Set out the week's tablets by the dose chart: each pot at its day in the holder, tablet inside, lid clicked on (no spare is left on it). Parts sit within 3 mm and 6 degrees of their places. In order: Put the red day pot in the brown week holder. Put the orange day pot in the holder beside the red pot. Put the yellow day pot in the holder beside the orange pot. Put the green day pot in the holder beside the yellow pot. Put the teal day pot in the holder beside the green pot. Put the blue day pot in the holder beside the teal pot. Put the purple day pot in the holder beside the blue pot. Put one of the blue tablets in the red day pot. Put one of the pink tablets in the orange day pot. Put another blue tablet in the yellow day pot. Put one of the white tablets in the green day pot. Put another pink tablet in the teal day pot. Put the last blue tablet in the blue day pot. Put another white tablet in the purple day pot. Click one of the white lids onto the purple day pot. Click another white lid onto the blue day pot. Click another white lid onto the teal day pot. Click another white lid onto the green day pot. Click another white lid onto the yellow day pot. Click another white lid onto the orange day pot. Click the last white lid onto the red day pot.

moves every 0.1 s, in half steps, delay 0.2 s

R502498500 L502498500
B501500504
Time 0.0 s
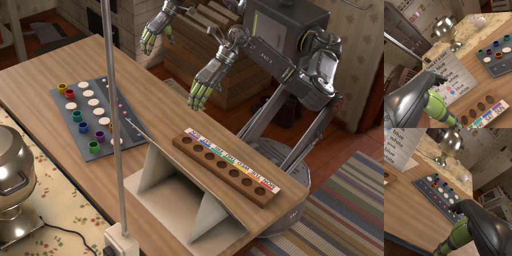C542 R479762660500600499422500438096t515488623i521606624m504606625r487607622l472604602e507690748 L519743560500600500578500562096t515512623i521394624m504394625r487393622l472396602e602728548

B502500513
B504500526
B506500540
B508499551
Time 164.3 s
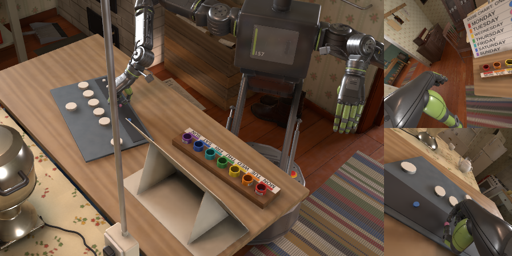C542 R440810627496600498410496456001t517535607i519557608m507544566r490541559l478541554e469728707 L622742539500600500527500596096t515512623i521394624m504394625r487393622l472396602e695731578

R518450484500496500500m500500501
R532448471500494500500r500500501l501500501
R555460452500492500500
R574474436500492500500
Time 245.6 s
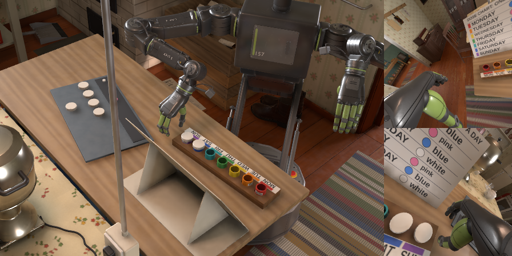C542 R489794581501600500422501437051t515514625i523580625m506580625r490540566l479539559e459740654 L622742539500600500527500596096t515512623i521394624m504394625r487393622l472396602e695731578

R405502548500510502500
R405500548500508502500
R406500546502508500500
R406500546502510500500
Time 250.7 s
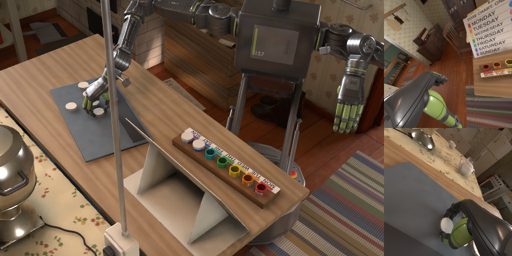C542 R422808616500600501411500455035t515523624i524572625m506574625r490540558l479540553e463735696 L622742539500600500527500596096t515512623i521394624m504394625r487393622l472396602e695731578

R500480498r499501499l500501499
R505466495
R512456493500498500500t501524493r500501499l500501499
R529452483500496500500r500501499
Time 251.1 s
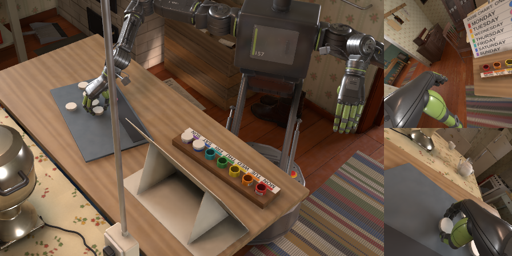C542 R422804616500600501411501455035t515523624i524572625m506574625r490542557l478541551e463734697 L622742539500600500527500596096t515512623i521394624m504394625r487393622l472396602e695731578

R549456469500494500500
R571470454500494500500
R588486446500492498500r500501500
R597496444500492498500t501526492i498489497m500484495
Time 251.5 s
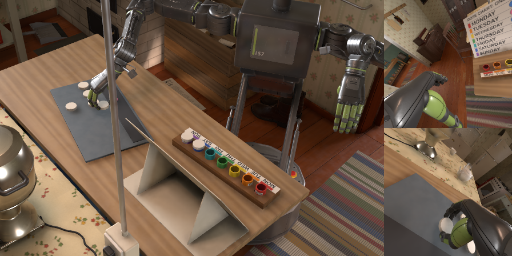C542 R432795610500600501412500452035t515523624i524572625m506574625r490542556l478542551e463734696 L622742539500600500527500596096t515512623i521394624m504394625r487393622l472396602e695731578

R599500442500492500500t502530490i498487497m500483494
R597500442500490500500t503533488i498485496m500481493
R597500442500490500500t503535487i498484496m500480493
R597500442500492500500
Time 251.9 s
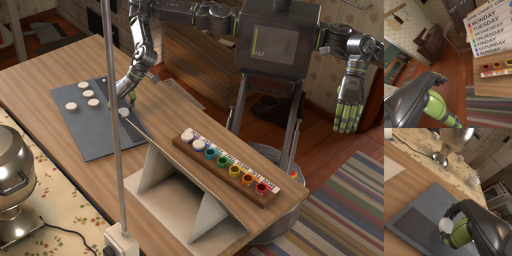C542 R453795598500600500416500446034t515524624i524571625m506574625r490543556l478542551e459736685 L622742539500600500527500596096t515512623i521394624m504394625r487393622l472396602e695731578

R597500444500492498500t502531489i498486497m500482494e490504423
R597500444500492498500t503533488i498485496m500481493e496500418
R597500442500492500500t503535487m500480493e502504410
R597502442500490500500t502532488i498486496m500482493r500500499e509506407
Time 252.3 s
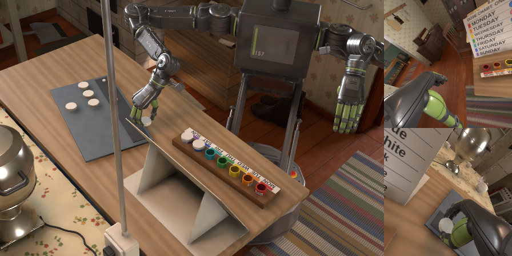C542 R474794586500600500419500441034t515523624i524571625m506574625r490543556l478542551e457738666 L622742539500600499527501596096t515512623i521394624m504394625r487393622l472396602e695731578

R597500442500490500500t503533488i498485496m500481493
R597500444500492500500t503535487m500480493
R597502444500492498500t502528491i498488497m500484495
R597502442500492498500t502526492i498489497
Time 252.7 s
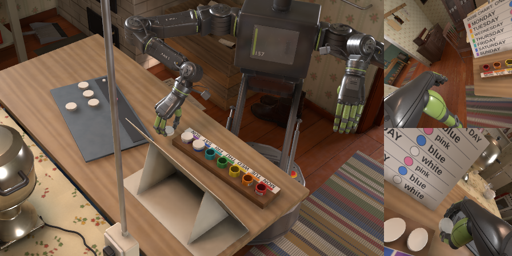C542 R495794574500600500423500436034t515523624i524571625m507574625r490543556l478542550e461740643 L622742539500600500527500596096t515512623i521394624m504394625r487393622l472396602e695731578

R595500443500492500500t502525492i499490497m499485495e542502414
R587500450500492500500i499490498e546498423
R575500457498492500500t502528491i498488498m499484495
R558502465t502524493i498490498m500485495
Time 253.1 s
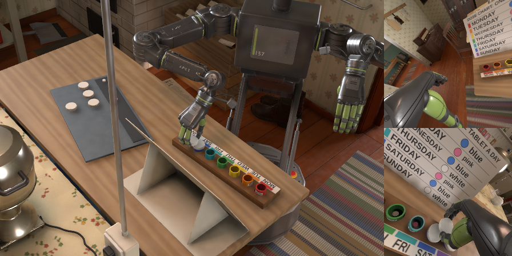C542 R516794562500600501427501431035t515523624i524571625m506574625r490543556l478542550e472741622 L622742539500600500527500596096t515512623i521394624m504394625r487393622l472396602e695731578

R544502472
R530508481500498500500
R520510486
hold
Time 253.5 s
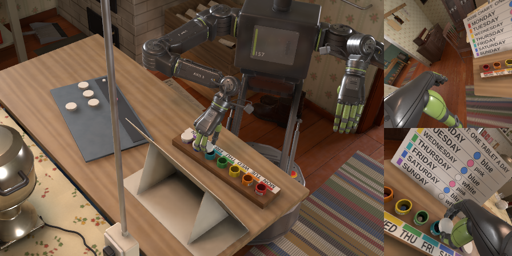C542 R526795556501600500429500429035t515523624i523572625m506574625r490543556l478542550e479742613 L622742539500600500527500596096t515512623i521394624m504394625r487393622l472396602e695731578

hold
hold
hold
hold
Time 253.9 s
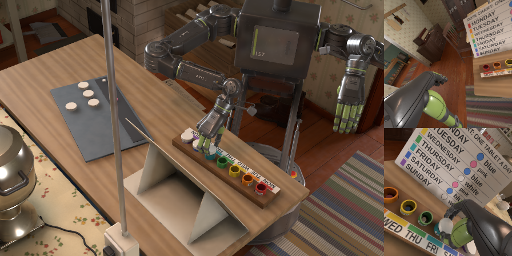C542 R527796556501600500429500429035t515523624i523571625m506574625r490543556l478542550e479743612 L622742539500600500527500596096t515512623i521394624m504394625r487393622l472396602e695731578

R500502498
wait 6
R505502497
R507504498
R507506498
R502506499
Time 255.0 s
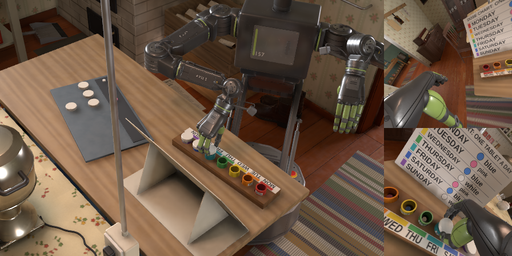C542 R527796556501600500429500429035t515523624i523571625m506574625r490543556l478542550e480743612 L622742539500600500527500596096t515512623i521394624m504394625r487393622l472396602e695731578

R500508498
R500508498
R501508496
R503508497
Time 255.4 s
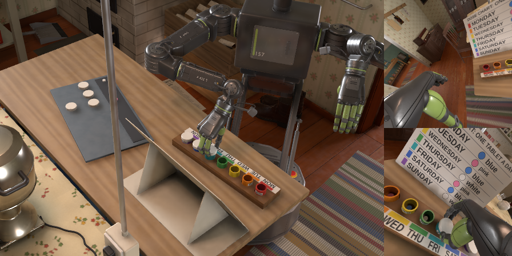C542 R528798556501600500429500429035t515523624i523571625m506574625r490543556l478542550e480744612 L622742539500600500527500596096t515512623i521394624m504394625r487393622l472396602e695731578

R502510499
R500510498
R500512498
R500512498
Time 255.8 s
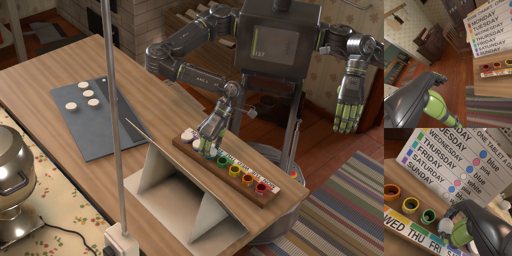C542 R528799556501600500429500429035t515523624i523571625m506574625r490543556l478542550e480745612 L622742539500600500527500596096t515512623i521394624m504394625r487393622l472396602e695731578

R500512498
R500516498t503528491i499488497m500484495
R500518498t503532489i498486497m500482494
R500518498t504535487i498485496m499481493
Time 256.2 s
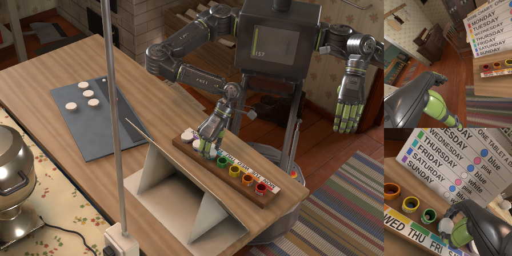C542 R528801556501600499429500429035t515523624i523571625m506573625r490543556l478542550e480746612 L622742539500600499527501596096t515512623i521394624m504394625r487393622l472396602e695731578

R500518498
hold
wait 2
R500510500t502519495i499493498m500490497
R500506500t499500500i500499500m500499500e497492503
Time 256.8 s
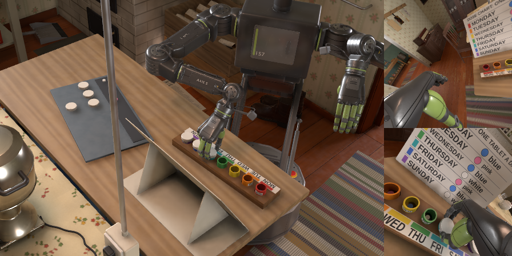C542 R528801556501600499429500429034t515523624i523570625m505573624r490543556l478542550e480746612 L622742539500600500527500596096t515512623i521394624m504394625r487393622l472396602e695731577

R500504498t500498500i500502500m500502500
R502504499t500496500i500504500m500504500
Rt500492500i500508500m500508500r500499502l500499501
R502500499t500492500i500508500m501508501r500498506l501498505
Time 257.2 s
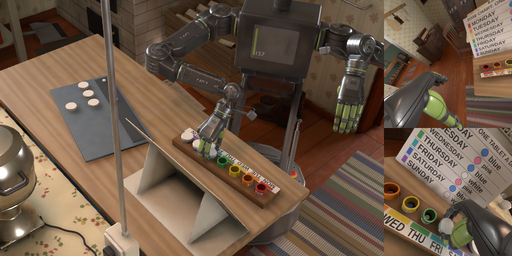C542 R528801556501600500429500429039t515520624i523572625m505575624r490543556l478542550e480745612 L622742539500600500527500596096t515512623i521394624m504394625r487393622l472396602e695731578

Rt500495500i500504500m501503501r500499504l500499504
R501498496t500499500m501499500r500497504l501498504
R501490496t500501500m500498500r500499505l500499504
R500482498l501499504
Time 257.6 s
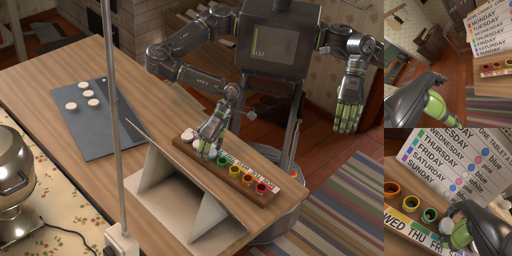C542 R528801556501600500429500429053t515513624i523580625m506582625r490541560l478540554e480745612 L622742539500600500527500596096t515512623i521394624m504394625r487393622l472396602e695731578

R495474503502502500500r500501503
R483472510r500500502l500500502
R464478522500504500500
R442490535500506500500
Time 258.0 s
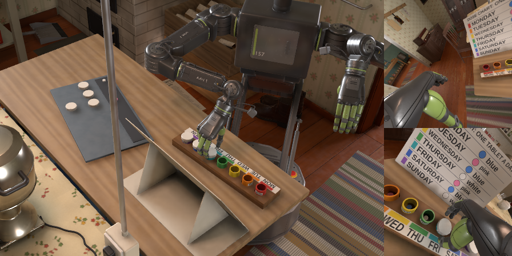C542 R527796557501600500429501430052t515514624i523580625m506580625r490540565l479539559e479742613 L622742539500600500527500596096t515512623i521394624m504394625r487393622l472396602e695731578

R424498549500506500500
R414502557502506500500e436488599
R409502558502508500500e442484607
R409500558502508500500
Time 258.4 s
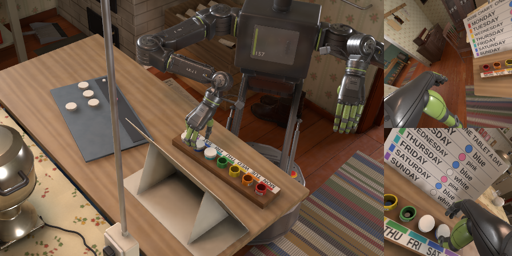C542 R512794566501600500426500433052t515514624i523580625m506580625r490540566l478539560e467741629 L622742539500600500527500596096t515512623i521394624m504394625r487393622l472396602e695731578

R409500559502508500500
R409502559500508500500
R409500558500508502500
R409500558501508502500
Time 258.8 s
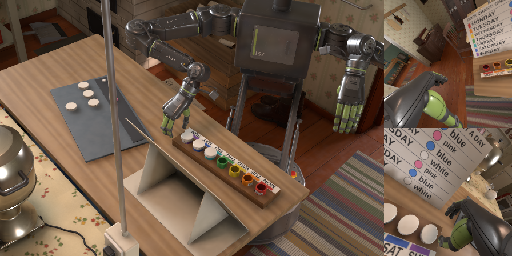C542 R492794580501600500422501437052t515514624i523580625m506580625r490540566l478539560e459739653 L622742539500600500527500596096t515512623i521394624m504394625r487393622l472396602e695731578

R409500558502508500500
R409500558502508500500
R409502558500508500500
R409502558500508500500
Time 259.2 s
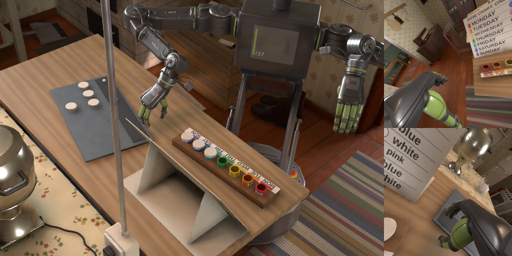C542 R471794593500600501419501442052t515514624i523580625m506580625r490540566l478539560e458737677 L622742539500600500527500596096t515512623i521394624m504394625r487393622l472396602e695731578

R407500559502508500500
R407500559502508500500e527492583
R409500558500508500500e527496573
R409500558500508502500e528496563
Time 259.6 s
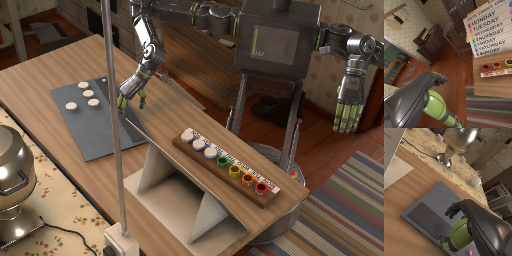C542 R451794606501600501415501447052t515514624i523580625m506580625r490540566l478539560e463735695 L622742539500600500527500596096t515512623i521394624m504394625r487393622l472396602e695731578

R409500558500508502500e526494552
R411500558500508500500e523498541
R419500552502508500500
R432502543501506502500
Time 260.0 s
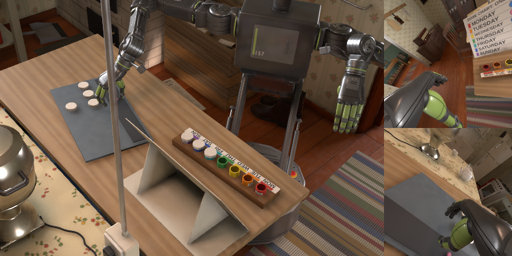C542 R430794620501600501412501452052t515514624i523580625m506580625r490540566l478539560e468734706 L622742539500600500527500596096t515512623i521394624m504394625r487393622l472396602e696731578

R449510532500504502500
R464518522
R481520512
R495518503
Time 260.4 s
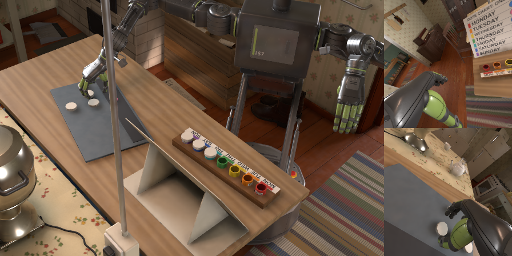C542 R416796629500600501411501455052t515514624i523580625m506580625r490540566l478539560e469734708 L622742539500600500527500596096t515512623i521394624m504394625r487393622l472396602e695731578

R500512498
hold
hold
hold
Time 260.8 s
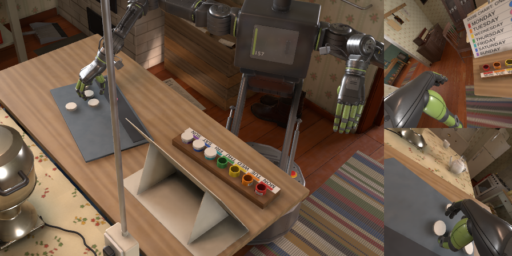C542 R415799630500600501410500455052t515514624i523580625m506580625r490540566l478539560e469734708 L622742539500600500527500596096t515512623i521394624m504394625r487393622l472396602e695731578

hold
hold
R503498497
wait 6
R503520497
R503538497
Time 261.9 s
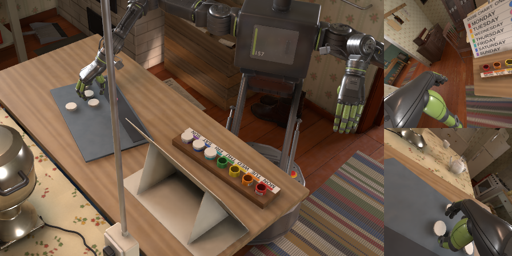C542 R415799630500600501410500456052t515514624i523580625m506580625r490540566l478539560e469734708 L622742539500600500527500596096t515512623i521394624m504394625r487393622l472396602e695731578

R501540496
R501532496
R502522499
R502510499
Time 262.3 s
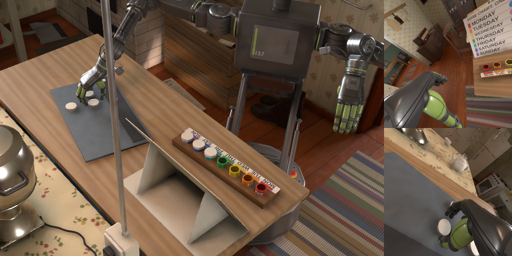C542 R415807630500600501410500456052t515514624i523580625m506580625r490540566l478539560e467734705 L622742539500600500527500596096t515512623i521394624m504394625r487393622l472396602e695731578

R502504499
hold
hold
Rt500506500i500495500m500494500
Rt500512500i500489500m500488500
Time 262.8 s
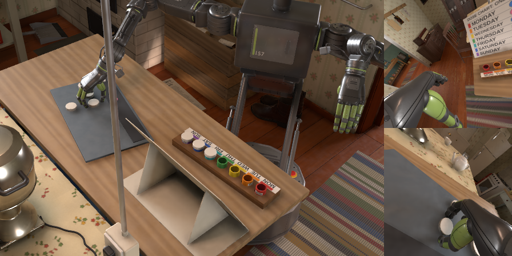C542 R415808630500600500410500456052t515514624i523580625m506580625r490540566l478539560e467734705 L622742539500600500527500596096t515512623i521394624m504394625r487393622l472396602e695731578

R503500497t501507499i500497500m500497499
Rt502522496i499490499m500492498r500500498l501501498
Rt503534489i499486496m500486494r500500497
Rt503534488i498483496m500482494l501500497
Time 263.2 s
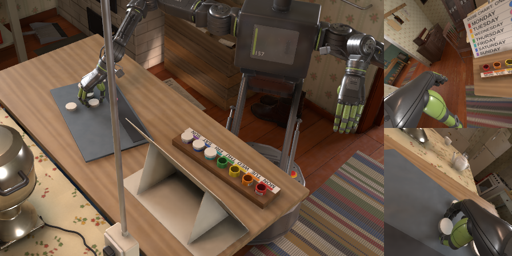C542 R415808630500600501410500456037t515522624i523573625m506574625r490540566l479539559e467734705 L622742539500600500527500596096t515512623i521394624m504394625r487393622l472396602e695731578

Rt502531490i498483496m500481494r500500497l500500497
Rt501522494i498487498m500484496r500500497
Rr500500497l500500498
Rt501520495i499490498m500487497r500500497l501501498
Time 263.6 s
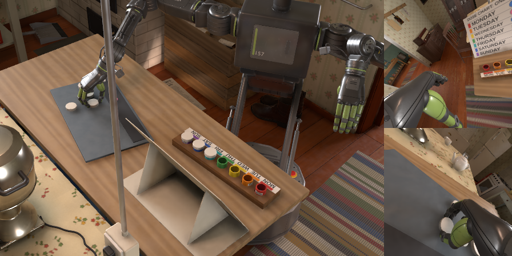C542 R415808630500600501410500456035t515523624i524571625m506574625r490540562l479540556e467734705 L622742539500600500527500596096t515512623i521394624m504394625r487393622l472396602e695731578

Rt500515496i499493498m500490497l501501498
R500500498t501518495i499492498m500489497r500501497l500501498
R500492498t502525492i499489497m499486495l500500498
R502480499l500501498
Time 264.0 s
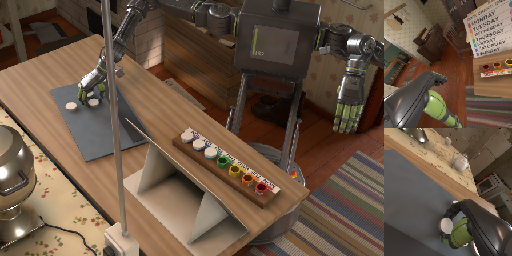C542 R415808630500600501410500456035t515522624i524571625m506573625r491540559l479541553e467734705 L622742539500600500527500596096t515512623i521394624m504394625r487393622l472396602e695731578

R505466495t502527492i498488497m500485495r499501499
R511454490l500501499e507506514
R528452478502498500500
R548456465502496500500r500502499
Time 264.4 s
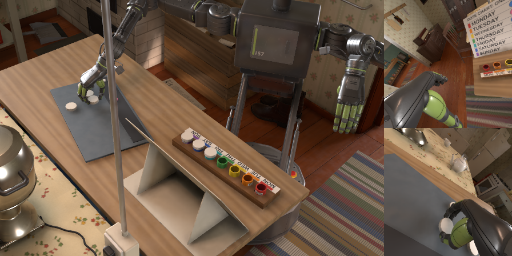C542 R416801629500600501410500456035t515522624i524571625m506573625r490541557l479542551e468734707 L622742539500600500527500596096t515512623i521394624m504394625r487393622l472396602e696731578

R570472450500494498500
R588486438500492498500
R595496433500492500500t502530491i499486497m499483495
R595500433500492500500t502534488i498484496m499481493
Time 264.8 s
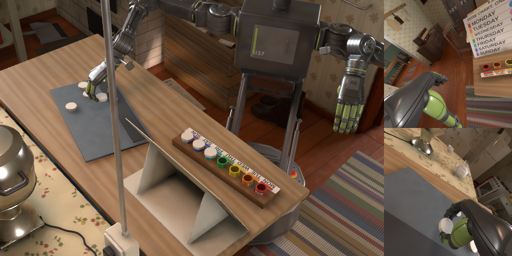C542 R430795620500600501412501452035t515522624i524571625m506573625r490543556l478542551e467734704 L622742539500600500527500596096t515512623i521394624m504394625r487393622l472396602e696731578

R593500435500492500500t503537486i498483495m499480492
R593500435500492500500
R595500435500494500500
R595500433500494498500
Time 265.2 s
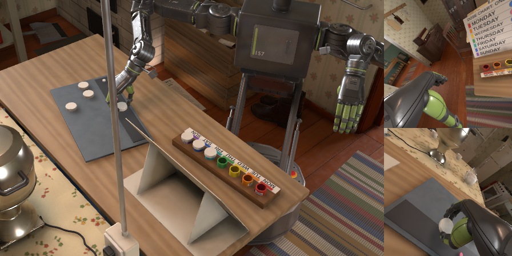C542 R450795606500600501415500447034t515523624i524570625m505573625r490543556l478542551e462735693 L622742539500600500527500596096t515512623i521394624m504394625r487393622l472396602e695731578

R593500433500492498500
R593500435500492500500
R595500435500492500500e493506405
R595500433500492500500
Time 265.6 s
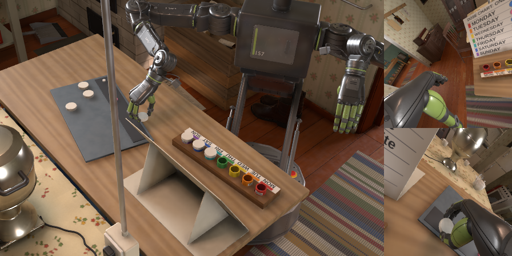C542 R471795592500600501418500442034t515523624i524570625m505573625r490543556l478542551e458738673 L622742539500600500527500596096t515512623i521394624m504394625r487393622l472396602e695731578

R593500433500492500500
R593502435500494498500t503534488i498485496m501481493
R593500435500494500500t503535487i498484496
R593500435500492500500t502532489i498486496m500482494e536502400
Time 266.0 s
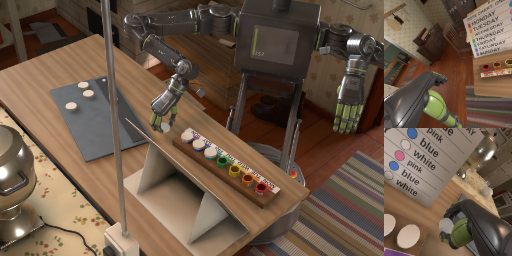C542 R491795577500600501421501438034t515523624i524570625m506573625r490543556l478542551e460739648 L622742539500600500527500596096t515512623i521394624m504394625r487393622l472396602e695731578

R595500435500492500500t502531490i498487497m499483495
R595500435500492500500t502528491i498488497m499484495
R593502435500492500500t502526492i498489497m500485495
R591502434500492500500t503530491i497487497m500483494e559502422
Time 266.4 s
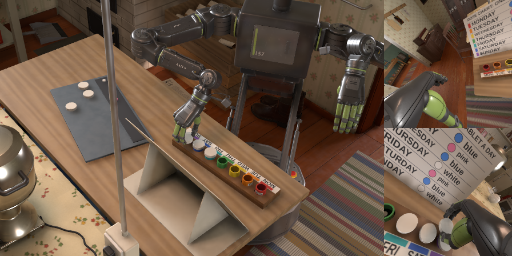C542 R512795564500600501425500434034t514523624i525570625m506573625r490543556l478542551e470741624 L622742539500600500527500596096t515512623i521394624m504394625r487393622l472396602e695731578

R583502442500494500500t503526492i498488497m500484495
R572500450498494500500
R558502459
R543504468
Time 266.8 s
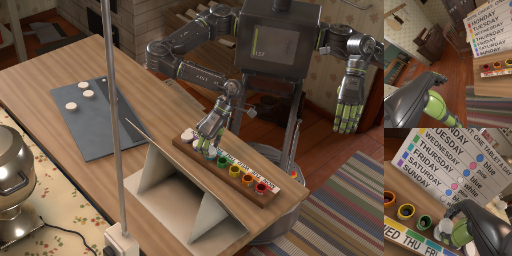C542 R530795551500600501428501430034t515523624i524570625m506573625r490543556l478542551e484742608 L622742539500600500527500596096t515512623i521394624m504394625r487393622l472396602e695731578

R528508478
R518510486
hold
R503502497
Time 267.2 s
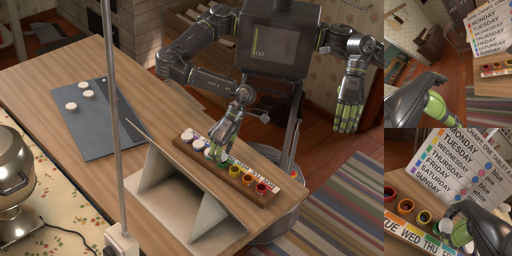C542 R537796546500600500429500430034t515523624i524570625m506573625r490543556l478542551e490743603 L622742539500600500527500596096t515512623i521394624m504394625r487393622l472396602e695731578

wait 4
R500502498
hold
hold
R501502496
hold
hold
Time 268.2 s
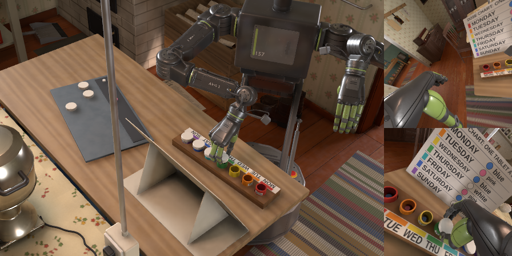C542 R537796546500600500429500430034t515523624i524570625m506573625r490543556l478542551e490743603 L622742539500600500527500596096t515512623i521394624m504394625r487393622l472396602e695731578

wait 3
R505502497
R507504498
R505504497
R503506497
R503508497
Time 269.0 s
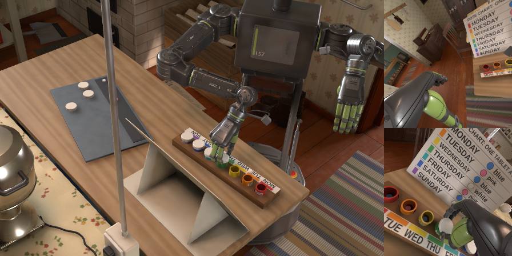C542 R538797546500600500429500430034t515523624i524570625m506573625r490543556l478542551e491744602 L622742539500600500527500596096t515512623i521394624m504394625r487393622l472396602e695731578

R502508499
R500508498
R500508498
R500508498
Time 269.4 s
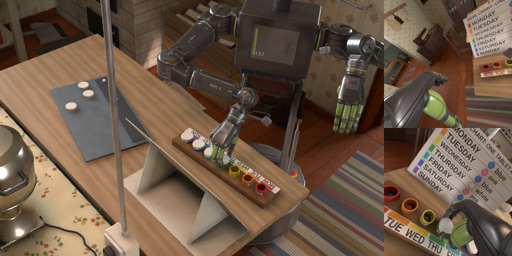C542 R538798546500600500429500430034t515523624i524570625m506573625r490543556l478542551e491745602 L622742539500600500527500596096t515512623i521394624m504394625r487393622l472396602e695731578

R501510496
R501512496
R502512499e495496503
R502512499
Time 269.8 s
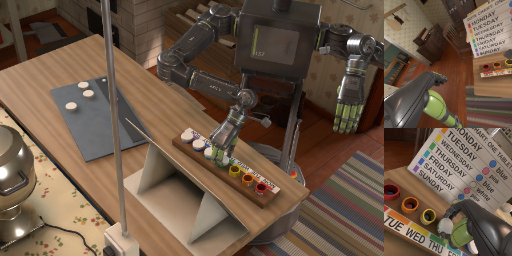C542 R538800546500600500429500430034t515523624i524570625m506573625r490543556l478542551e491746603 L622742539500600500527500596096t515512623i521394624m504394625r487393622l472396602e695731578

R500516498502500500500t504530490i497486496m499482493
R500518498t504533489i497484496m499481493
R500518498t505537486i497483495m499480492
hold
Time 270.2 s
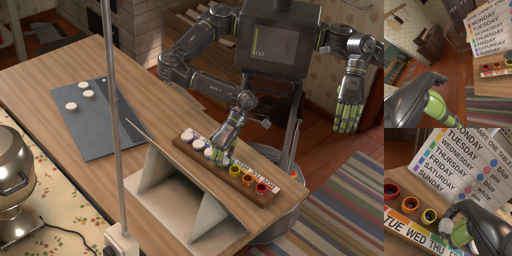C542 R538801546500600500429500430034t515522624i524570625m506573625r490543556l478542551e491745602 L622742539500600499527501596096t515512623i521394624m504394625r487393622l472396602e695731578

hold
R500510500t502520495i499491498m501490497
R500506500t499500500i501500500m501500500
R502504499t500498500i500502500m500502500
